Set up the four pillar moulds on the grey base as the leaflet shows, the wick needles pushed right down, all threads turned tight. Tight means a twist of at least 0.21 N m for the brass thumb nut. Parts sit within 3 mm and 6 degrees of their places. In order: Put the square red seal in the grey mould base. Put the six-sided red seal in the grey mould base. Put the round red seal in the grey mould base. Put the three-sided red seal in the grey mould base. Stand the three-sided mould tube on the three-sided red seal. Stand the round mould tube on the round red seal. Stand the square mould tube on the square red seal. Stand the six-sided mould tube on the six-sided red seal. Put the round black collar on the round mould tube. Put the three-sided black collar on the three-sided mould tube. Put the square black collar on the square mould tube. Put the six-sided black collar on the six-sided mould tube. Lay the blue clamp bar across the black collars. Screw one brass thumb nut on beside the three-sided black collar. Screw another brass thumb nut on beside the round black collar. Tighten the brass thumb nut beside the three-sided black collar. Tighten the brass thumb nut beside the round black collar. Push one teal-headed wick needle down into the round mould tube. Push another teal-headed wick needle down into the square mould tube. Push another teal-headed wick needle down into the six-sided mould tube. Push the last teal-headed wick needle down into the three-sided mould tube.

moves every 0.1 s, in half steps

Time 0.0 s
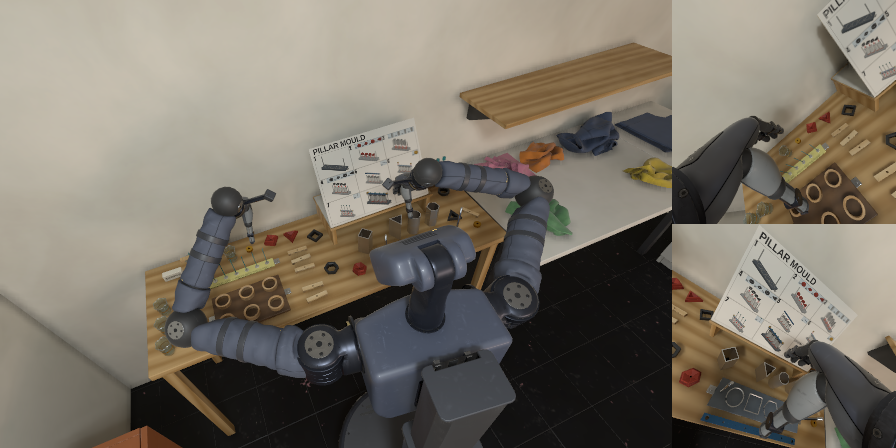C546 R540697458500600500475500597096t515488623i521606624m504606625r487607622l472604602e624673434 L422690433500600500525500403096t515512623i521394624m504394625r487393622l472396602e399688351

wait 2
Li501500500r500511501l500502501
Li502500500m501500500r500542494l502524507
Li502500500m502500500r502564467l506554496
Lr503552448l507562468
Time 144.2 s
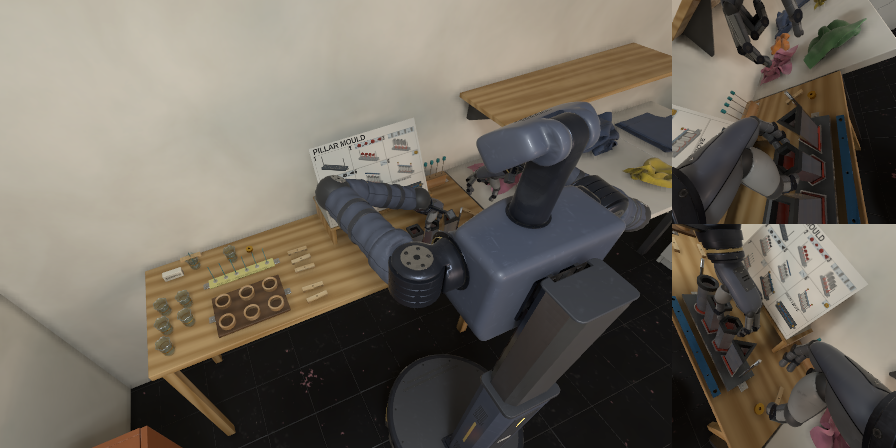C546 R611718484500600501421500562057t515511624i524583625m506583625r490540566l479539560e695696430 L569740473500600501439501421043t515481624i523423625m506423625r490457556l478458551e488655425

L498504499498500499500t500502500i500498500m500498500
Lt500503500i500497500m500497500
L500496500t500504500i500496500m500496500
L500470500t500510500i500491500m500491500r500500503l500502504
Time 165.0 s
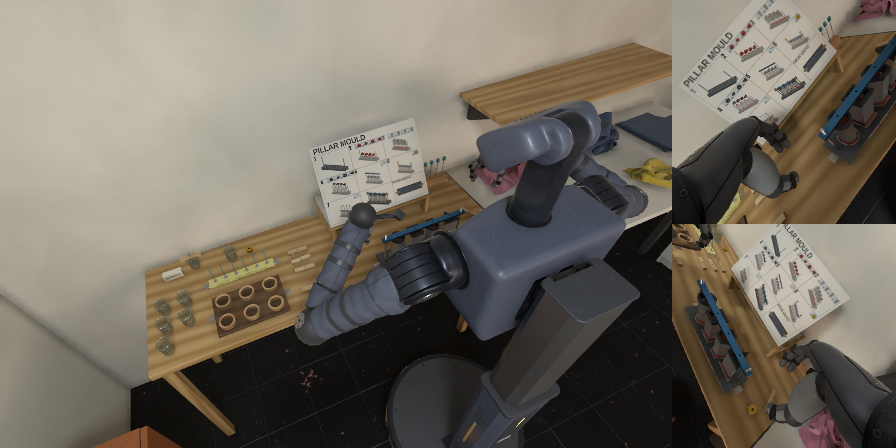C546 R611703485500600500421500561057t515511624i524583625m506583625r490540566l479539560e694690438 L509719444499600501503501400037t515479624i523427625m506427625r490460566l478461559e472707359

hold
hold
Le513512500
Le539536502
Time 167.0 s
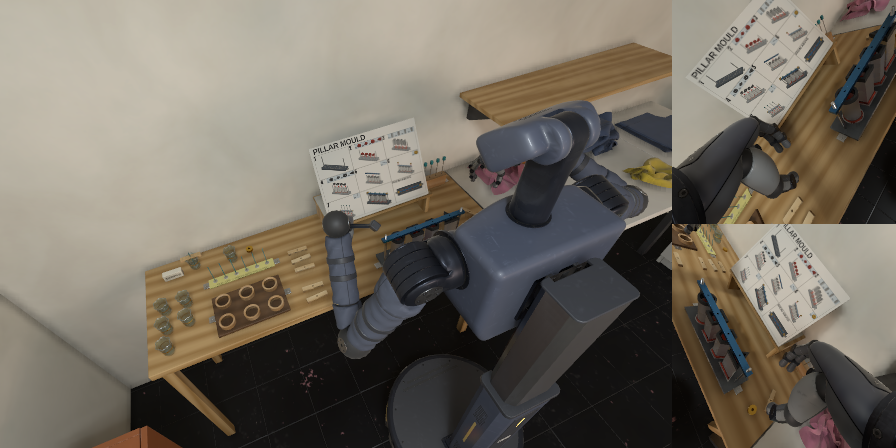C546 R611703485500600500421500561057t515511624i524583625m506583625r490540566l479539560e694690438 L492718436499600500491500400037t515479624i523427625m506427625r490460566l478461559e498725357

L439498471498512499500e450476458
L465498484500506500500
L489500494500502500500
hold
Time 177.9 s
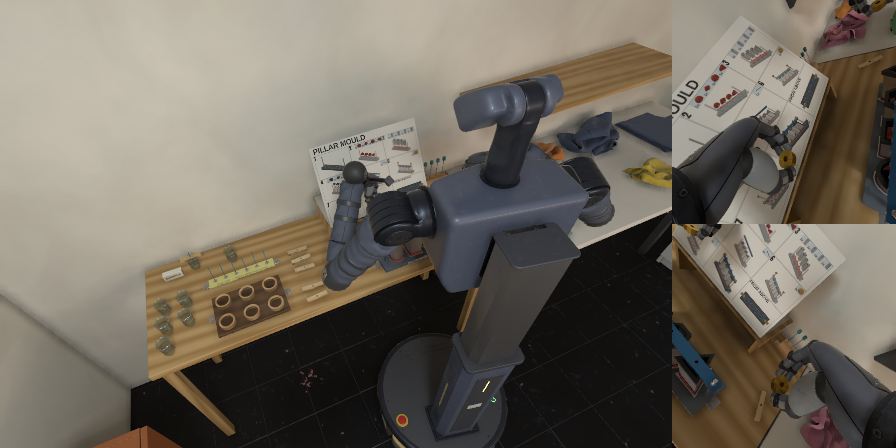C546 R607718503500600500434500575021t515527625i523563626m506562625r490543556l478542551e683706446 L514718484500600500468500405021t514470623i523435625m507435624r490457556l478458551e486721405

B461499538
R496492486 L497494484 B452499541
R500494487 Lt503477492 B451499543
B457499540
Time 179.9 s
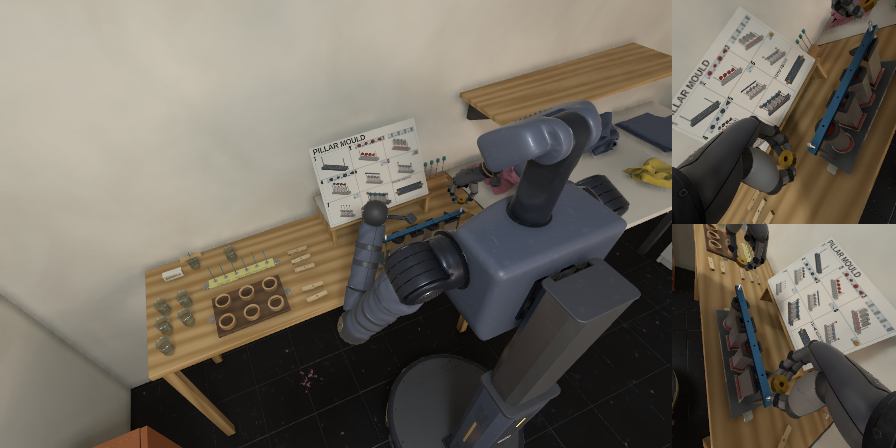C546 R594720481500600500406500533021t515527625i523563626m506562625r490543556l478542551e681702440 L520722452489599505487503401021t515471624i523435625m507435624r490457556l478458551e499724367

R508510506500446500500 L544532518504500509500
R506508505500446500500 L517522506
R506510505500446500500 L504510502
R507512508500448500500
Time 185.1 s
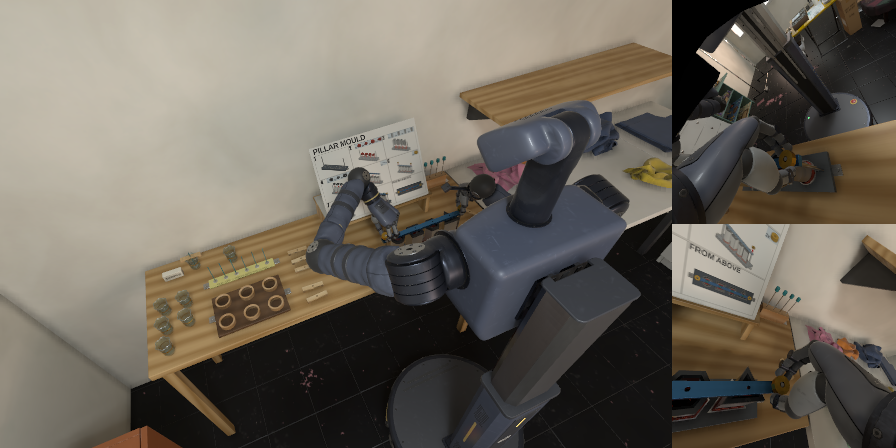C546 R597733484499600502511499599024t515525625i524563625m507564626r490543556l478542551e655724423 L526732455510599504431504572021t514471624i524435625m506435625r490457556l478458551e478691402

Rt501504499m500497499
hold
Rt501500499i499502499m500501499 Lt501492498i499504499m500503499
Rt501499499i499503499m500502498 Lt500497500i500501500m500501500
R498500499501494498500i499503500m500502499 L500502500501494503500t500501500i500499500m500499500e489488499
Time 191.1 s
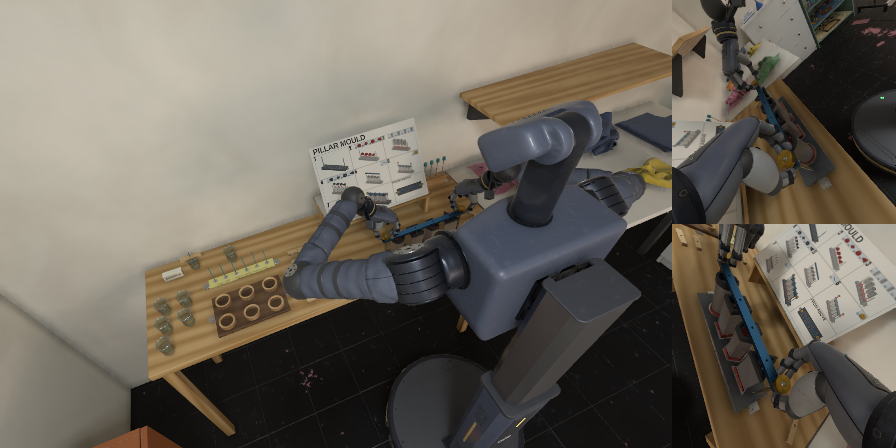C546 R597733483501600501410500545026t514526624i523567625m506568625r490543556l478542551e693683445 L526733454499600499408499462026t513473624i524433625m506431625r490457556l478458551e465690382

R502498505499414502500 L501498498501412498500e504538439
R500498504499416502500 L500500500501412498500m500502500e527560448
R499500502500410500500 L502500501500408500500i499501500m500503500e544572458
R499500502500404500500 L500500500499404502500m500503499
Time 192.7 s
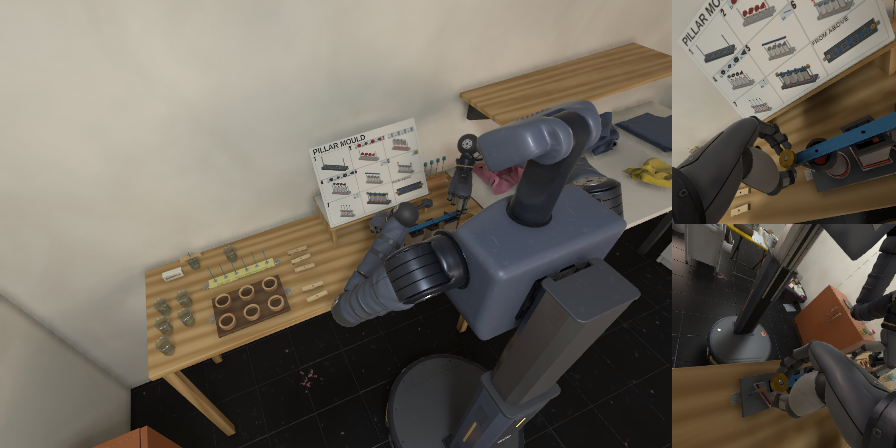C546 R596733484500600500471500404024t514528624i523567625m506566625r490540563l479539556e665681467 L526732454499600500553500415025t515472624i523432625m506433625r490460563l479461557e494719377

R503500499501534498500t503523493i499489497m500491497r500501500l500501501 L500498500501534498500t503476492i499511497m500512496r500500501l501500501
R503500499500574500500t503520494r500500497l501501497 L500500500500578500500t503472489i499514496m499514494r500500497l501499497
R502498496499600502500r500500497 L500500500500606500500t503475491i499512497m499512496r500500497
R502500496499608502500t504516495m500494498r500500497l501501498e588484451 L501498498500612500500r500500497l500500498
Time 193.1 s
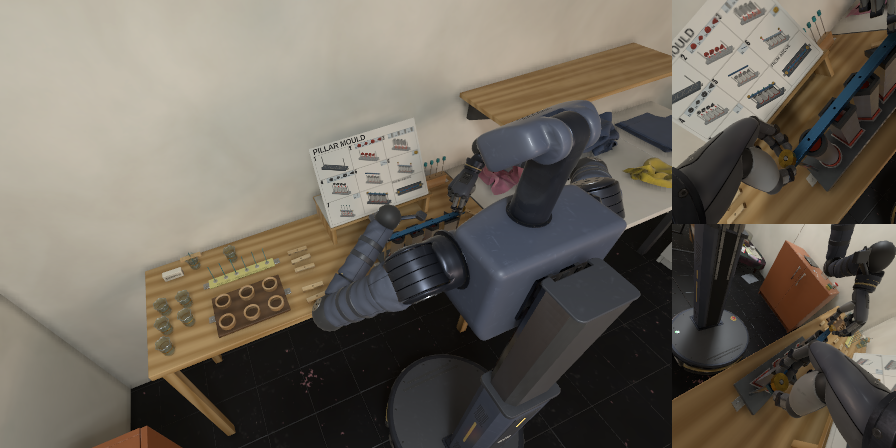C546 R597733484500600501425501434020t513530624i524566625m506564624r490541561l479540555e675681461 L526733454499600499496499400020t516470624i524434625m505435624r490460561l479460555e482713371

R502500496500610500500t504515496i499492498m500495499l500501498 L500498500501612498500t501478492i498510497m500511496l500500498
R502500496500608500500t504513497i499494499m500496499r500501497l500500498 L500500500499612497500t501480493i498509497m501509496r500499497l500500498
R502500496501598503500t504511497m500497499r500501497l500500498 L499500497499608497500t500483494i499507498m501508497l500499498
R500500496501588503500t505510498i499495499l500501498 L498500499501606498500t500485496i499506499m501506498r500499498l500499498
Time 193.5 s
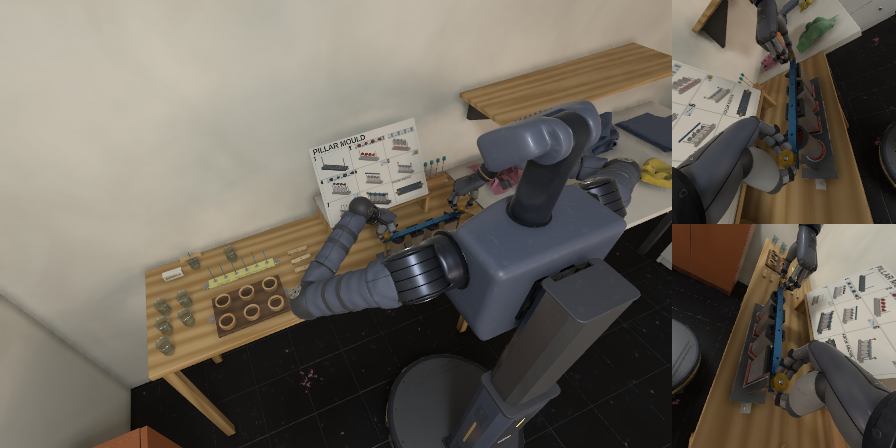C546 R597733484501600500400501504021t513530624i524566625m506565625r490542557l479540552e690676452 L526733455499600499425499434021t516470624i524434625m506434625r490459558l478460553e468700373

R500500496501582503500t504508498i499495499m500498499 L500500500501608498500t500487496i499506499r500499498
R498500495499578502500t504507498i499496499r499501499 L501500498498612499500t500488497l500499499
R498500495500580500500t504506499m500499500 L501500498498612499500t499488497m500506498r499499499l500499499
R496500495500584500500 L501500498498610499500t499489497i499505499r499499499
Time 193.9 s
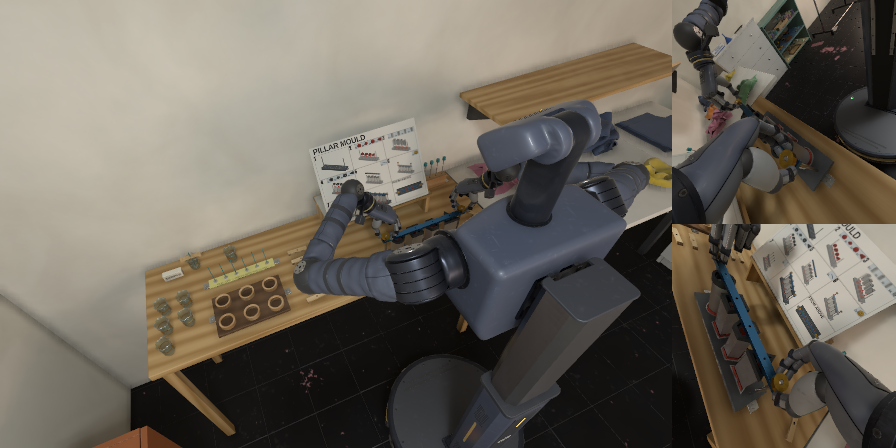C546 R597733484501600500420501560022t514529624i524567625m506565625r490543556l478542551e694677448 L526733455499600500401499510021t515471624i524434625m506434625r490458556l478459551e470694388

R496500495502592501500t504507498m500498499 L501500498500610500500t499491498i499504499m500504499
R496500495502602501500t504509498 L501500498500612500500t500493498i500502499m500503499e540464588
R495500497500608500500t504508498 L500500500500588500500t500492498m500504499r500499500e525454569
R495500497500610500500t504510498i499495499 L498500499500544500500t501490497i500502499
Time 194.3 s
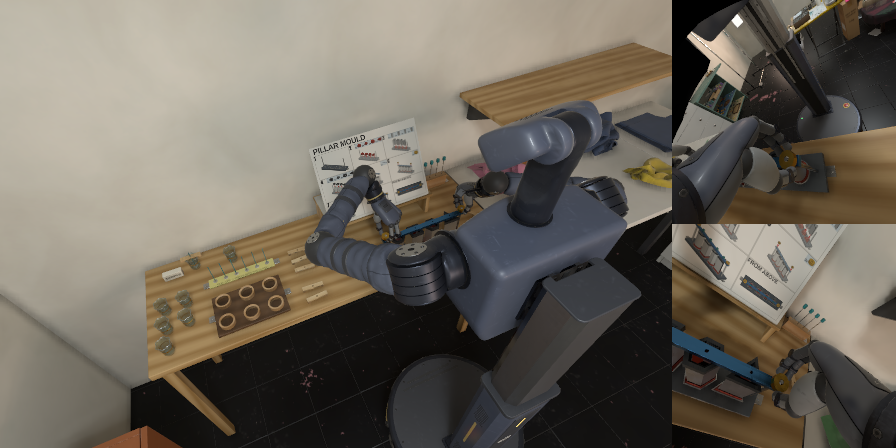C546 R597733484500600499482501598022t514529624i524566625m506565624r489543556l478542551e684690449 L526732455499600500430500572022t515471624i524434625m506435625r490457556l478458551e478687405

R495498497503586499500t504511497i499494498m500497499 Lt500487496i499504499m500505498
R495498497503544499500t504512497 Lt500485496i499505499m500506498
Li499506499
Rm500496499 Lt501484495m500507497
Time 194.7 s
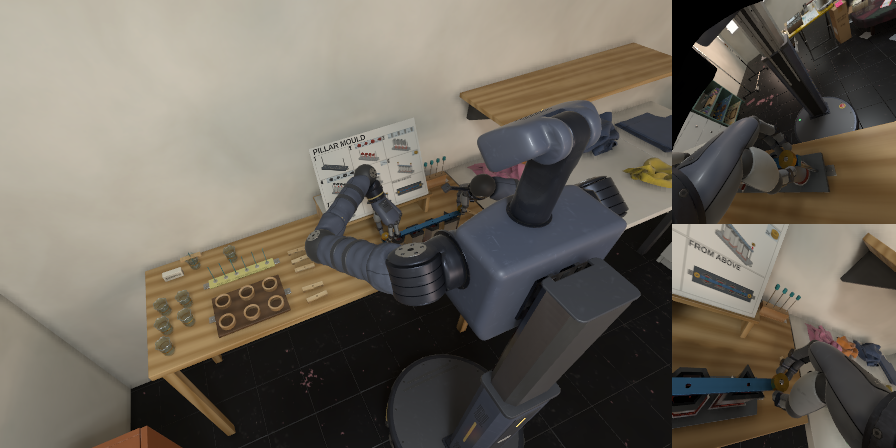C546 R597733483500600500512500599022t513529624i524566625m506565624r489543556l478542551e674700450 L526733455500600500432500573021t514471624i524434625m506435625r490457556l478458551e478686406

Rt505512497i499493499 Lt501485495
Rt503506498i499496499m500498499 Lt501492498i500503499m500503499
Rt499500500i500500499m500501500 L499500497500500500500t500500501i500499500m500500501e496490503
R496498500500474500500t500499500i500502500m500502500 L499500497500474500500t500502500i500498500m500498500e478484486
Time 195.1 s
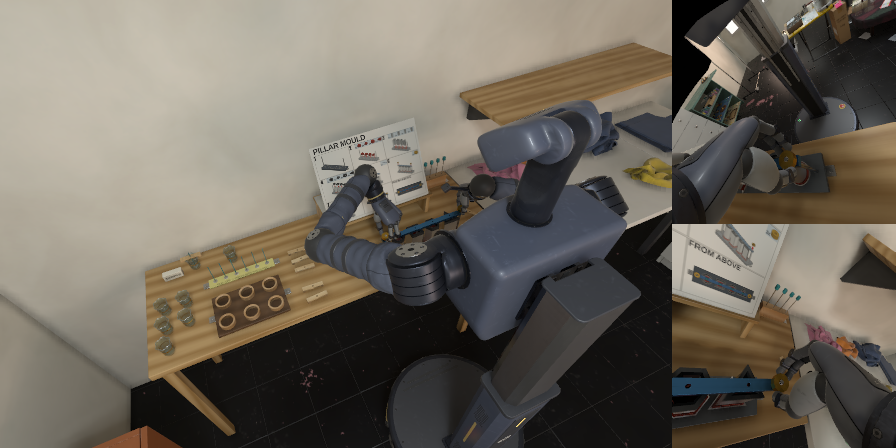C546 R597733483500600500509500600024t513528624i524567625m506566625r489543556l478542551e673699450 L526732455500600500431500572024t514473625i524434625m506434625r490457556l478458551e478685406

R496500500498428499500t500499500i500502500m500502500 L499500497500428500500
R498500499498396499500 L499500497500398500500
R501498498500386500500i500499500 L499500497502390501500
R503498499501392503500e564412495 L500498500503396499500i500501500
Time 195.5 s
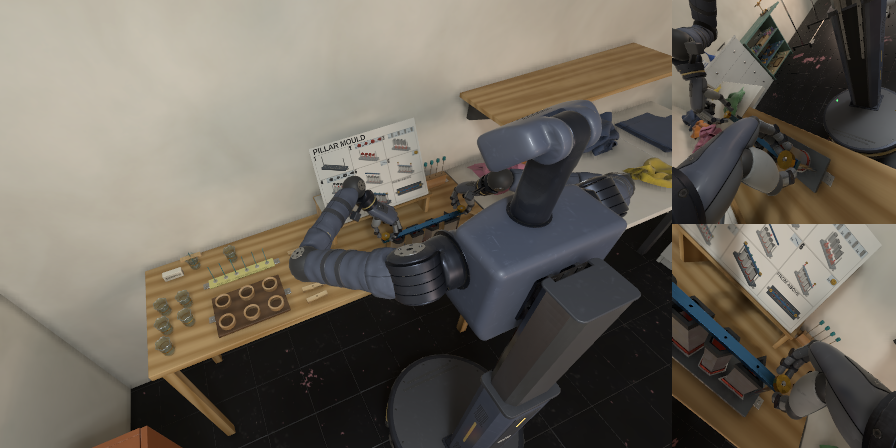C546 R596733483501600500439501579026t513527624i524568625m506568625r489543556l478542551e689686448 L526733454499600499400499508026t514473624i524433625m506432625r490457556l478458551e468687393

R504500502499406502500 L500498500501404498500
R503500504499416502500 L500500500501412498500
R499498502499420502500 L500500500503416499500i500501500m500501500e487516439
R501498503501424503500 L501500498503416499500e507542443
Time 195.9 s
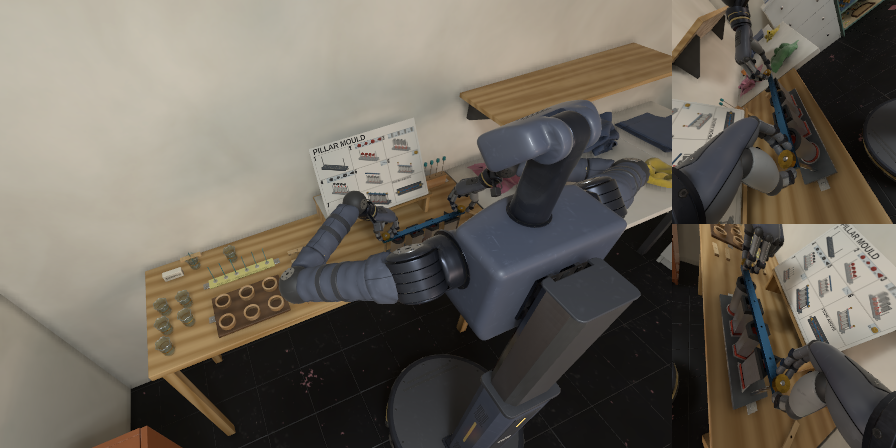C546 R597733484501600500404501529026t513527624i524567625m506568625r489543556l478542551e694674449 L526733454499600500416499446026t514473624i524433625m506432625r490457556l478458551e463689378

R501498503501422503500m500499500 L503500499500414500500m500502500e531570449
R499500502500416500500 L502500501500412500500e548580459
R499500502500408500500 L499500502500410500500
R498500499498400499500 L499500502500404500500e556560493
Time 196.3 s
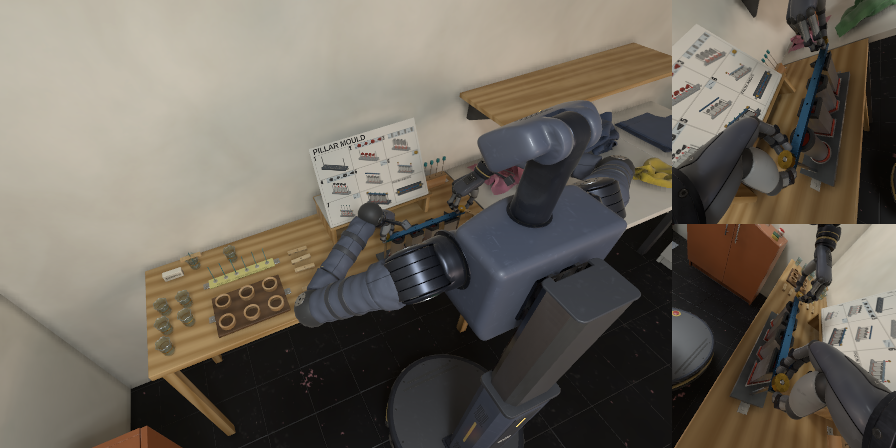C546 R597733484500600501406500465026t513527624i524568625m506567625r489543556l478542551e687676455 L526733454500600500468500405025t514473624i524434625m506432625r490457556l478458551e471704370

R498500499500390500500 L499500502499394502500m500502499
R498500499500384500500 L499500502499388502500
R499500502500382500500e406498555 L499500502501388503500m500502499
R497500501499412497500 L502500501501416503500
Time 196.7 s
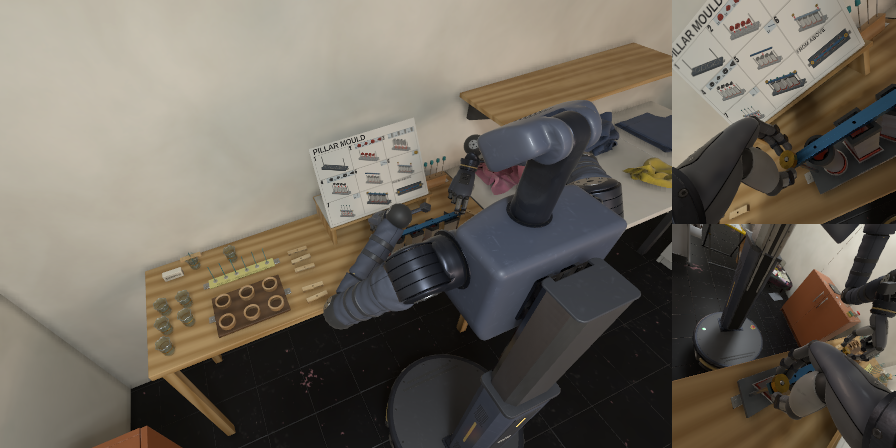C546 R596733484499600500463500407026t513527624i524568625m506567625r489543556l478542551e670679466 L526732455501600500545500411025t514474624i524433625m506433625r490457556l478458551e488717374

R499498502501460498500 L503500499499462502500m500499500
hold
R501500498 L501500498499500502500
hold
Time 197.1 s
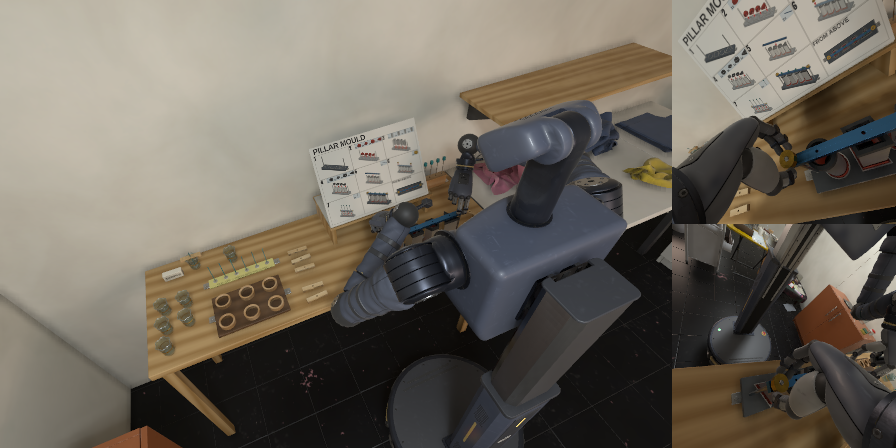C546 R597732484500600501471500404026t513527624i524568625m506567625r489543556l478542551e665678468 L526732454500600500553500415026t514473624i524433625m506432625r490457556l478458551e493719377

hold
hold
Rt502502500i500501500m501498500r501498510l501497509 Lt501498500i500499500m500503500r500503510l501503509
R500500500500508500500t502507499i500497500r501498509l501498508 L502500501500508500500t501493499i499503500r500503509l501502508
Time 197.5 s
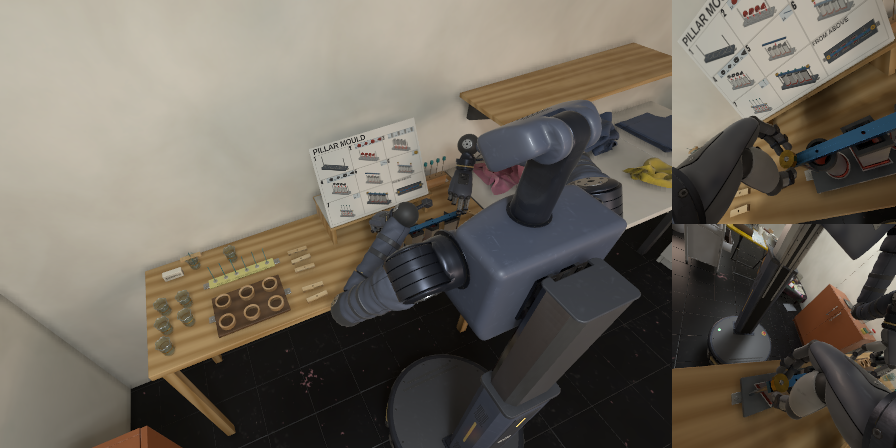C546 R596733484500600501471500404025t514527624i524568625m506566625r490541561l479539555e665678468 L526733455500600500553500415025t515473624i524433625m506433625r490459561l479461555e493719377

R501500498500546500500t502512497i499494499m500496499r500499504l500499503 L500500500500548500500t502487497i499506499m500505499r500501504l501501504
R503500499500586500500r500500497l501500497 L500500500500590500500t502486496i499507498m500505498r500500497l501499497
R504500497500606500500t502512497m499496498r500500497l501500497e586486456 L499500497500608500500t501485495m500506497r500500497l501499497
R502500496500610500500t503512497i499494498m500495498r500500497l501501498 L499500497501612498500t501485495i499506498r500500497l501499498
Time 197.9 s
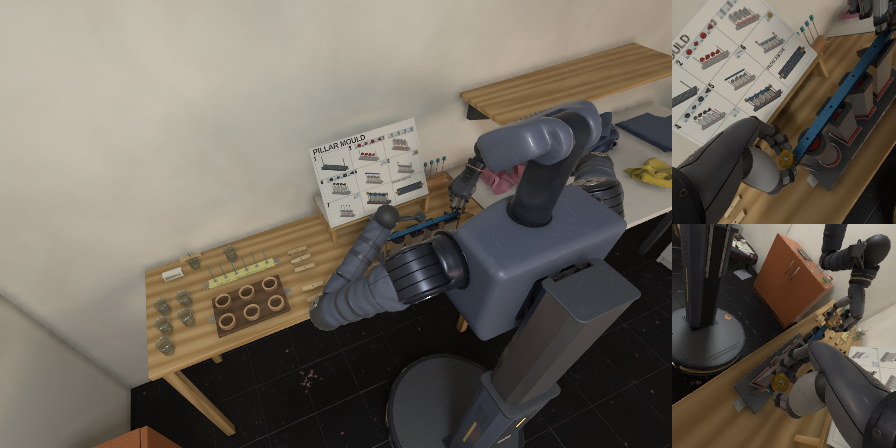C546 R597733484501600501420501440022t513529624i524567625m506565624r490540561l479539555e678677462 L526733454499600499491499400021t515470623i524434625m506434624r490460561l479460555e480712371

R501500498499608502500t504514496i499492498m500494498r500500497l500501498 L498500499499612497500t501484495i499508498m500507497r500499497l500500498
R501500498501602503500t504516496i499492498m500493498 L498498499499608497500t501481494i499510497m500509497l500500498
R499500497502594501500t504518495i499491498r500501497l500500498 L498498499499608497500t501479493i499511497m500510496r500499497l500500498
R500500496500586500500t504516496i499492498l500501498 L500498500501608498500i498512497m500511496l500499498
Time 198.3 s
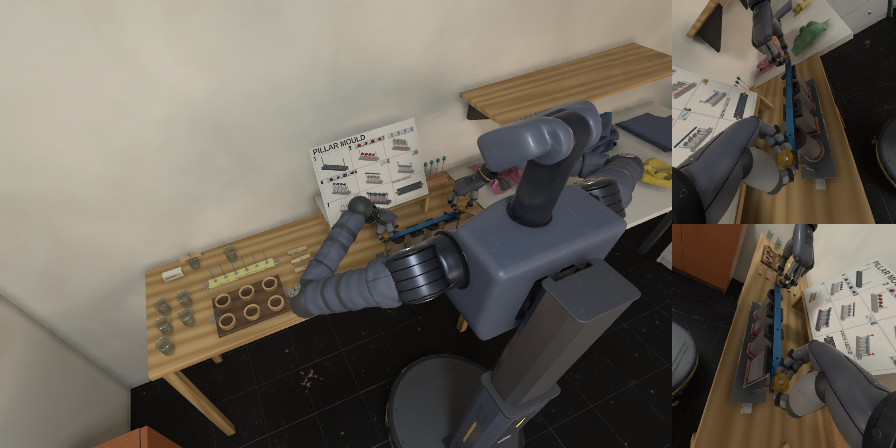C546 R597733484501600500400501509021t513530624i524566625m506565624r490541558l479540553e691673453 L526733454499600499421498438021t515470623i524434625m506434624r490459558l479460553e468699373

R500500496499580502500t504515496m500494498 L499498502501610498500i498511497r500499498
R498500495502578501500t504513496i499493498m500495498r499501499 L500498500499614497500t502481494m500510497
R497502496502580501500t504511497i499494498l500501499e498534486 L500500500499614497500t502482494i499510497m500509497r500499499l500499499
R497502496500588500500t504510498i499495499m500496499r499501499 L500500500501614498500t501484495i499509498
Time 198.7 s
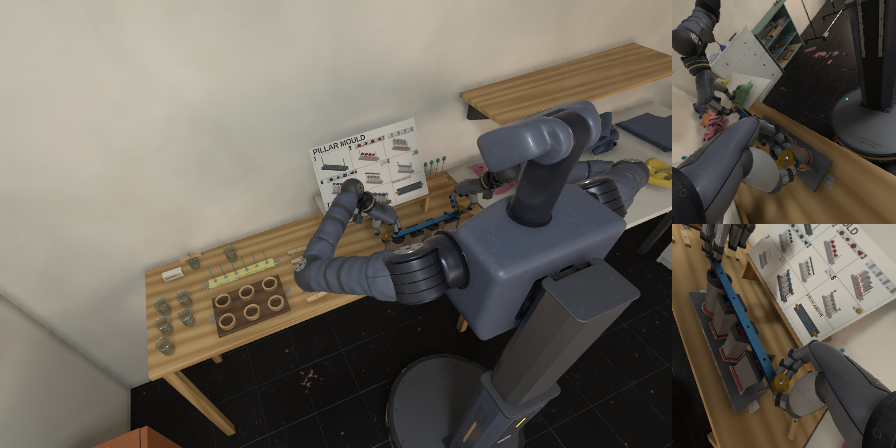C546 R597733484501600500422501563021t513529624i524566625m506565624r490542557l478542551e694675449 L526733455500600500401500517021t515470623i524435625m506434624r490458556l478458551e471694389

R497500496500598500500r500501499 L500498500500614500500t501485496i499508498m500507498
R496500498502606501500t504511497 L500498500500610500500t501486496i499507498e538454587
R495500497502612501500 L500500500500572500500t501487496i499506498m500506498e518456557
R495500497503608499500t504510498e402578524 Lt501487497i499505499m500505498
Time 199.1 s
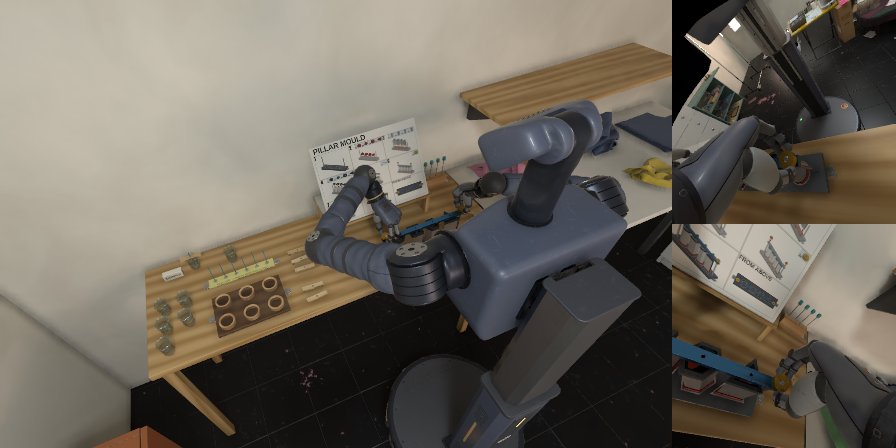C546 R597733483499600500490500599022t513529624i524566625m506565625r490543556l478542551e683690450 L526733455500600500431500572021t515471624i524435625m506435625r490457556l478458551e478686406

R495500497501572498500t504509498i499496499 L498498499500504500500t501490497i499504499m500504498
R496500498501528498500 Lt500491498i499503499m500503499
Lt500493498i499503499
Rt504508498
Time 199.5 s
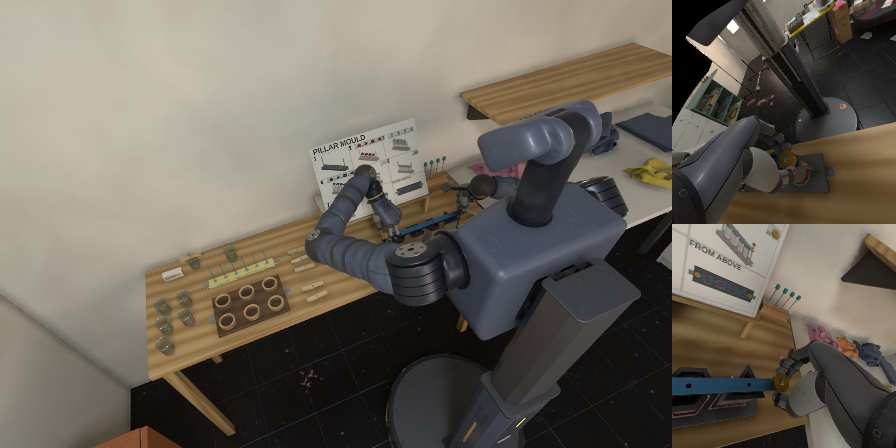C546 R597733483500600500512500599022t514529624i524567625m506565625r490543556l478542551e674696452 L526733455500600500431500573022t515471624i524434625m506434625r490457556l478458551e478686406

R496500500t503506499i499496499m500497499 Lt500494498m500503499
Rt501502500i500498500m500499500 Lt500497500i500501500m500501500
R496500500500496500500t500499500i500501500m500501500 L498500499500496500500t500501500i500499500m500499500
R498500499500462500500t500498500i500502500m500502500 L499500497500458500500t500501500i500498500m500498500
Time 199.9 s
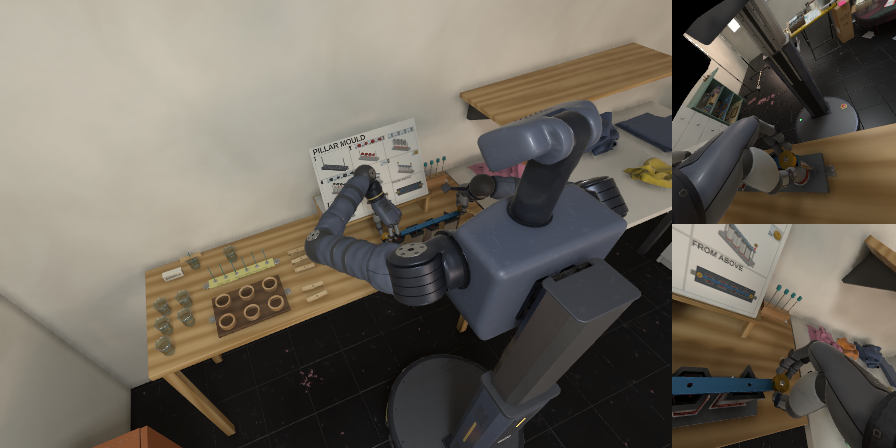C546 R596733483500600500507500600024t513528624i524567626m506567625r490543556l478542551e674696452 L526733455500600500428500569025t514473624i524434625m506433625r490457556l478458551e478686406

R498500499500420500500i500502500m500502500 L499500497500414500500
R501500498500400500500 L499500497502392501500
R502498496500398500500 L500498496502388501500
R503498499499402502500 L501498498501392498500e457508413
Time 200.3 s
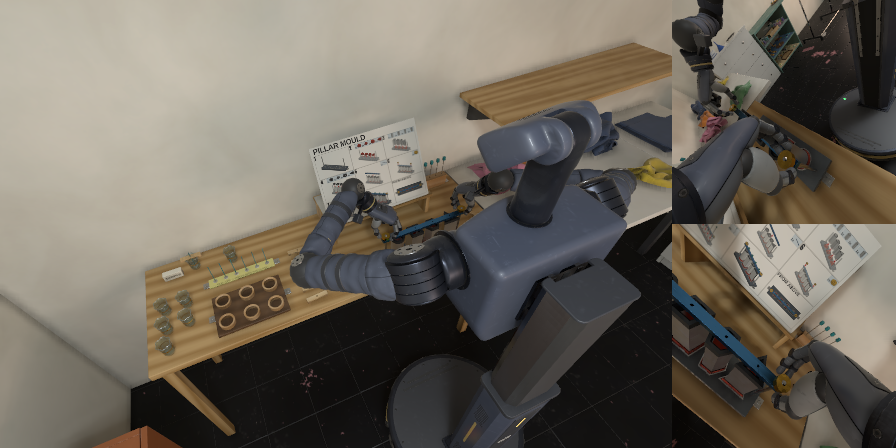C546 R596733483501600500439501580028t514526624i524569626m506569625r490543556l478542551e689683449 L526733454499600500400499498026t514473624i524432625m506431625r490457556l478458551e469690390

R502498501499408502500e536432500 L502500501501398498500
R503500504499414502500 L502500501501400498500e480514429
R503498504499420502500 L503500499501400498500e510550433
R501498503499424502500 L503498499502402501500t500501500m500501500e541578442
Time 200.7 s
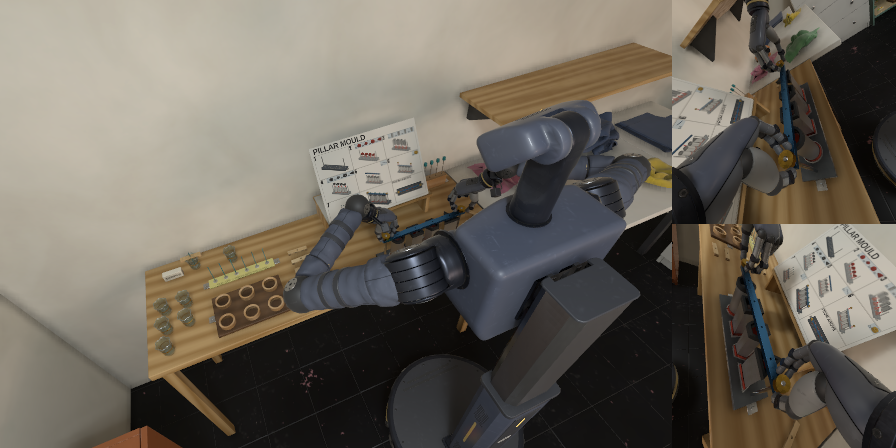C546 R597733483501600500404501529027t513526624i524569626m506568625r490543556l478542551e694672450 L526733454500600499428500431026t514473624i524432625m506431625r490457556l478458551e465695375

R501500503500424500500 L503500499500402500500
R501500503500422500500 L502500501500404500500e549560480
R499500502499414502500r500499502l500499501 L501502503499400502500
R499500502499404502500t500499500l500499502 L501502503499394502500
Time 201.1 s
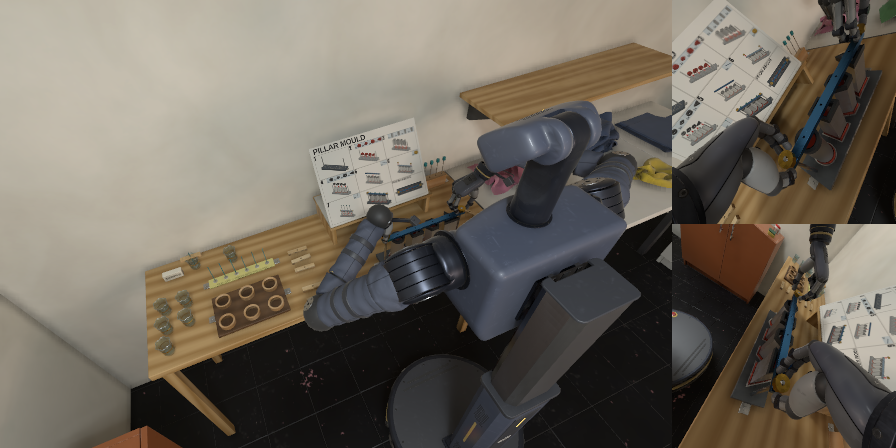C546 R597733484500600500405500469027t513526624i524569626m506568625r490542557l478541551e688673455 L526733454500600499494499400027t514474624i524432625m506432625r490457556l478458551e476709369

R499498502500398500500 L501500503499390502500m500501500
R500498500500398500500t501499500r500498503l501499504 L502500501499394502500r500502503l500501501
R499500502500396500500r500497504 L503500499499430502500
R497500501500400500500r500499506l500500503e417494547 L503502499499472502500t501500500
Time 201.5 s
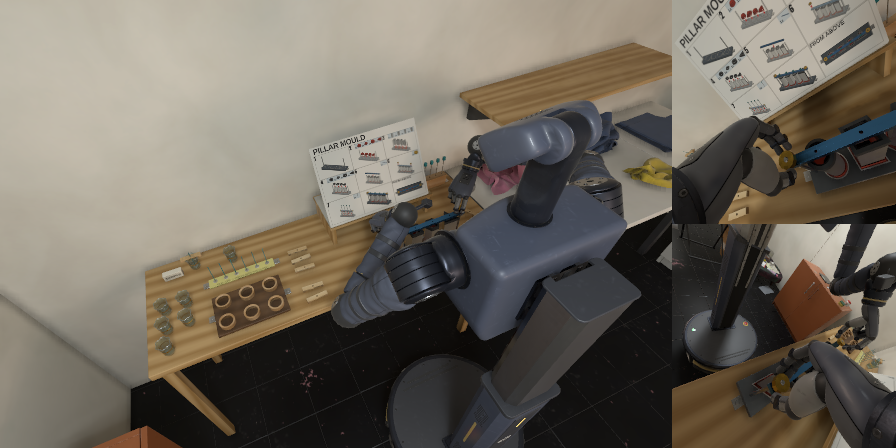C546 R597733484499600500454499411028t514525624i524569626m506568625r490539561l478540555e673678465 L527732455500600500553500415027t514474624i524432625m506432625r490459559l478459552e493719376

R497500501501434498500l500500503 Lr500500501l500500501
R498498499r500501503l500500502 Ll501500501
Rr500500502 Ll501500501
Rl500500501 Ll501500501
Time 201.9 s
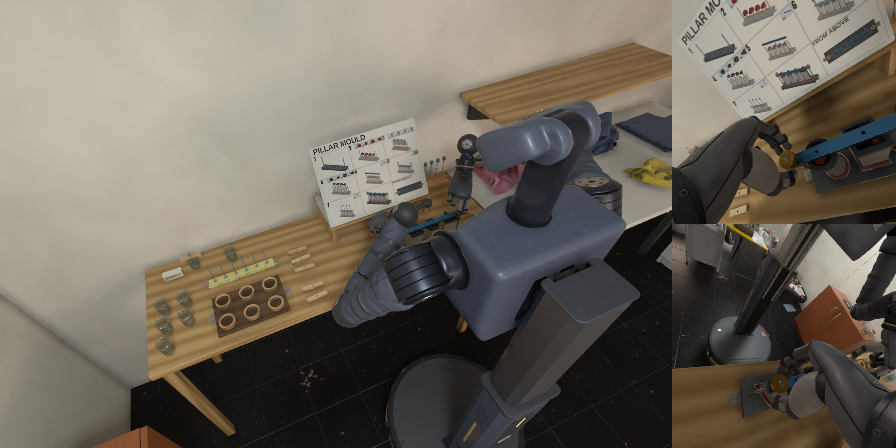C546 R597733484500600500472500404028t514525624i524569626m506568625r490540565l478540558e666676469 L526733455500600500553500415027t515474624i524432625m506432625r490459559l478459553e494720377

Rr500500501 Lr500500502l500500502
L500500500
hold
Rt501500500l501499501 L500500500l500501501
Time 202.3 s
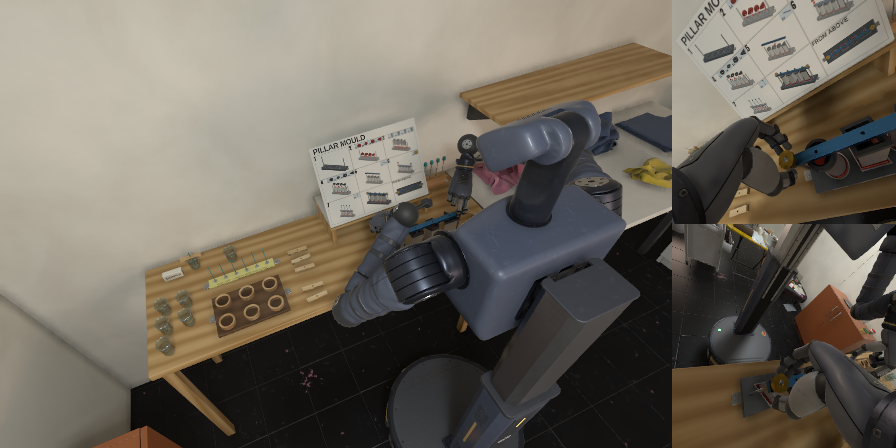C546 R596733484500600500471500404028t514525624i524569626m506568625r490540566l478540558e666676469 L527733455500600500553500415027t515474624i524432625m506432625r490459561l478459555e494720377

Lr500500502l500500501
Lm501499500l500500502
Lr500500502l500500502
Lr500500502
Rt500502500i500498500m500499500 L500498500m500501500r500501503l501502503
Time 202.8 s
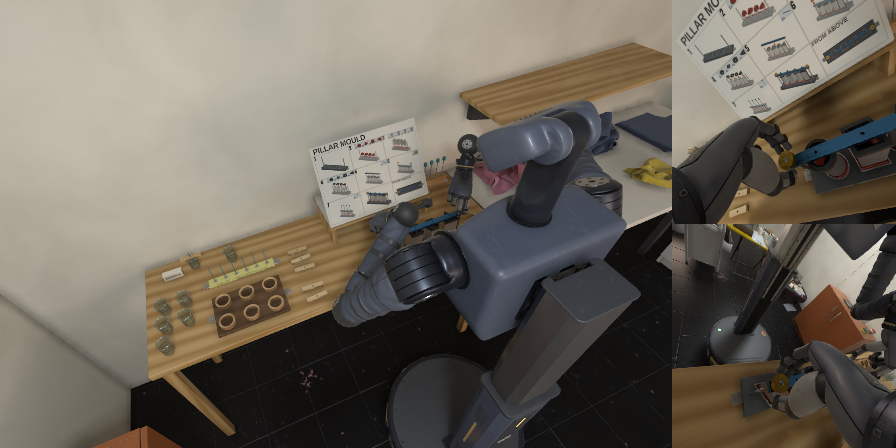C546 R597733484500600500471500404028t515525624i524569626m506568625r490540566l479539559e666676469 L527733455500600500553500415027t515474624i524432625m507432625r490459564l478460557e494719377

Rt501511497i499494498m500495498r500500499l500500499 Lt501493499i499503499m500504499r500500502l501501502
R500500500500522500500t500502500i500498500m500499500r500500501l500500501 L500500500500522500500t500499500i500502500m500503500r500500502l501501502
R500502500500564500500t501511497i499494498m500495498r500501499l500500499 L501500498500566500500t500495499i500502500m500503499
R501500498500596500500t502520494i499490497m500491497r500500497l500500497 L499500497500598500500t501484495i499507498m499507497r500500498l500500498
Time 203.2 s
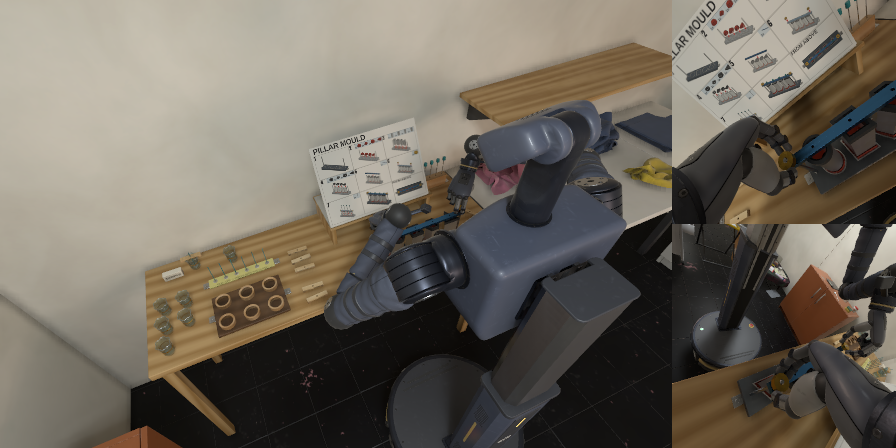C546 R597733484501600500443501418022t515529624i524566625m506566625r490540565l479539559e671676466 L527733455499600499524499403024t516473624i524434625m506434625r490460566l479461559e489717374

R502500496500610500500t503524492i498487496m500489496l501500497e587482453 L499500497500612500500t502473491i498512497m499512495r500500497
R501500498500608500500r500500497l501501497 L499498497501612498500t502475491l501500497
R501498498501602503500t504522493r500500497l501501498 L498498499501606498500t501476492i499511497m500512496r500500497l501499497
R499500497501596503500t504519494i499490498m500491497l500500498 L497498501501604498500t500479493i499510497r500500497
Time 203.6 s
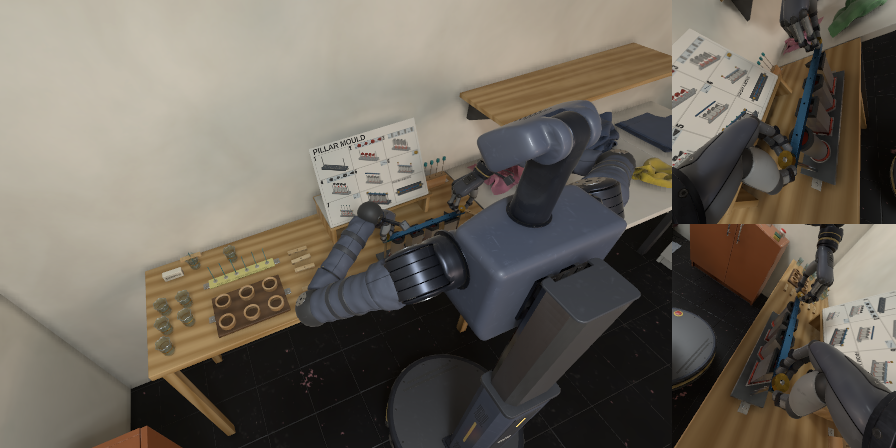C546 R597733484501600500402501482021t514530624i524565625m506565624r490540561l479540555e687672456 L526733454499600499446499416020t516470624i523436625m506434625r490460562l479460556e472704370

R499500497501586503500t504517495i499491498m500492498r500500497l500500498 L497498501499604497500t500481494i499509497m500510496l500500498
R499500497500578500500t504515496i499492498m500494498l500500498 L497500501499604497500t499485495i499507498m500508497r500500497l500500498
R499500497498574499500t504513496i498494498r500501497l500501498 L497500501501608498500t499487496i499505498m500507497l500500498
R497500496500574500500t504510497i498495498m500495498l500501498e507516486 L497500501501612498500t498489497i499504499m501506498r500500497l500499498
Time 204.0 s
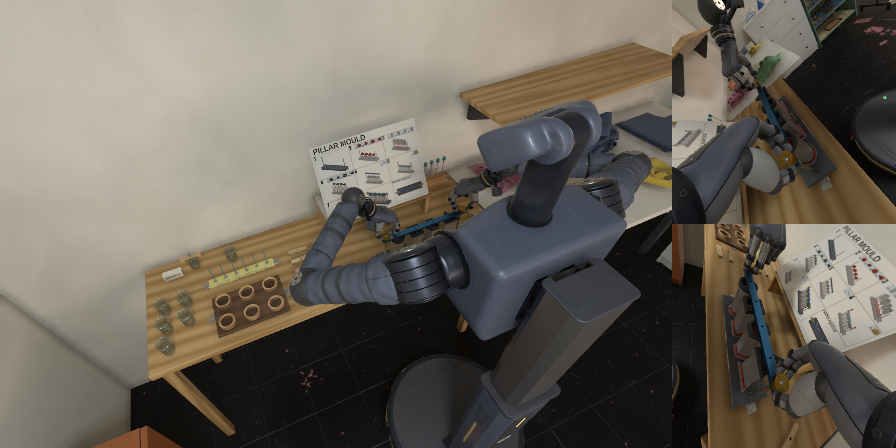C546 R597733484501600500408501539021t514529624i524565625m506565625r490541558l479541553e694670451 L526733454499600500402499479021t516471624i524435625m506434625r491460559l479460553e468696380

R497502496500580500500t504509498i499496499m500496499 L499500502498616499500t498490498l500499498
R497502496500590500500t504508498r499501499l500501499 L499498502498616499500r499499498
R496500498500600500500t504511498i499495499m500495498 L499498502500616500500t498488497i499505499l500499499
R496500498501608498500i499494499 L501500503500604500500e535452585
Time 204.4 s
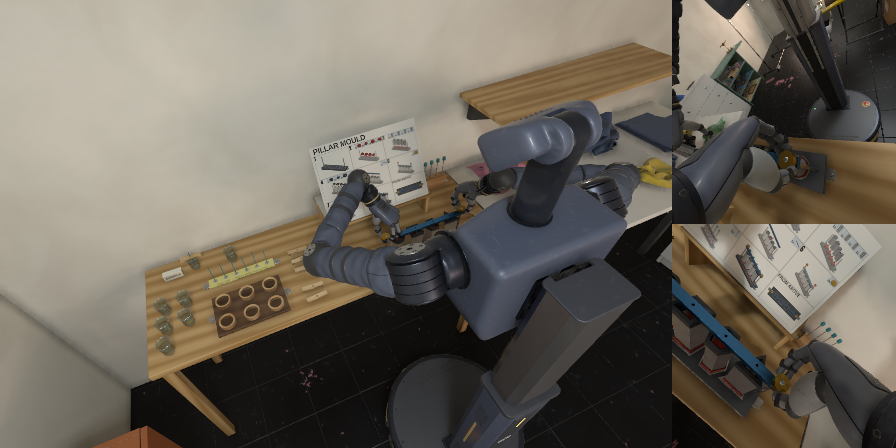C546 R597733484500600500454500589022t514529624i524566625m506565625r490541557l478542551e691679450 L526733455500600500419500559022t516471624i523435625m507434625r490459557l478459551e476691399

R496500498501612498500r500501499 L501500503498562499500t498489497r500499499
R496500500501604498500t504510497e405574527 L499498502500522500500t498490497i500504499m499506498
R496500498501562498500t505509498i499495499m500496499r500501499 Lt497491497m499505498r500498499
R496500498501522498500t505508498i499496499m500497499r500501499 Lt497492497
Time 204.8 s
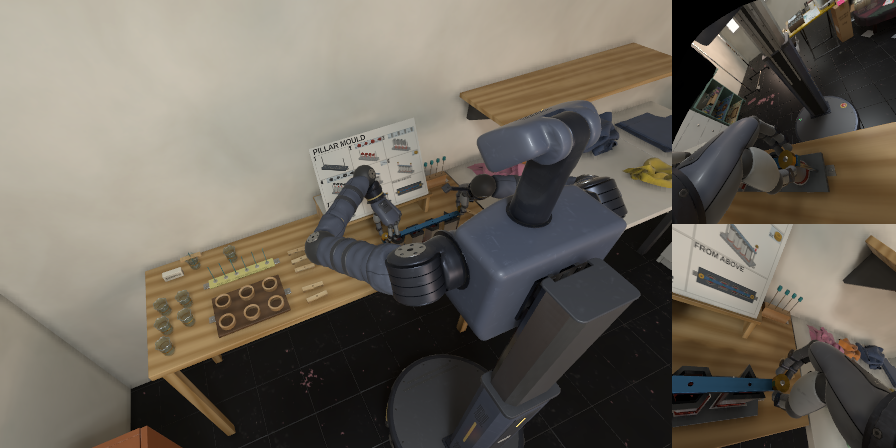C546 R597733483499600501510500599022t515529624i524566626m506566625r490542556l478542551e676692454 L526733455500600500431500572022t515471624i524435625m506433625r490458556l478459551e478687406

R498500499499504497500t505507499 Lt498493498i499504499
Lt498492498m500506498
Rt503506499 Lt499489497i499505498m500507498
Rt502504499i500497499m500498499 Lt499491498i499504499m500505499
Rt500501500i500499500m500499500 L502500501500502500500t500498500i500501500m500502500
